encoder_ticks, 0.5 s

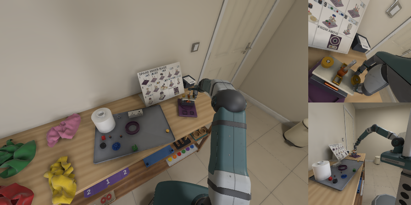R joints 0 52 69 20 2, 790 18 127, 2 2 -100, 100 -2 2, 8, tips 7 30 124, 21 62 126, 6 45 69. Torso joints 686. Base. Camera 19 190 780, 69 15 -71, 21 -98 0
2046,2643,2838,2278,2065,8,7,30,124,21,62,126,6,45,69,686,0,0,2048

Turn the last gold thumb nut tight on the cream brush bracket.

2046,2643,2839,2278,2065,15,15,25,124,15,68,125,6,45,68,686,0,0,2048
